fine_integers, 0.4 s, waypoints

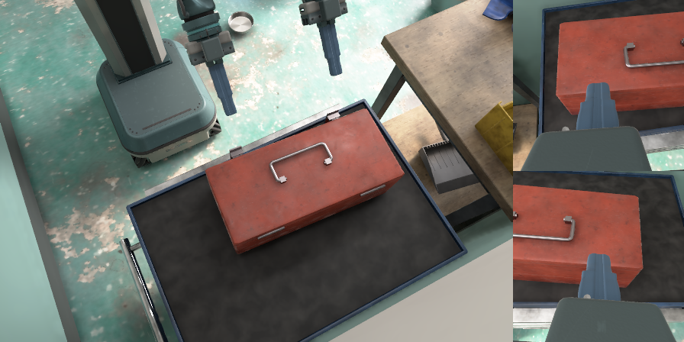R 787 103 1215, 76 -5 -65, -7 -100 -1, 0. L 799 335 1214, 76 -6 -65, -7 -100 1, 0. Camera 1145 -25 1887, -30 16 -94, 45 90 1
78747,10284,121502,28298,-1012,13040,0,79939,33487,121404,28206,-857,12912,0

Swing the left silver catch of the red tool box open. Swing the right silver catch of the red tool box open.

78723,10272,116978,28200,-1010,13245,0,79979,33497,116947,28096,-856,13133,0
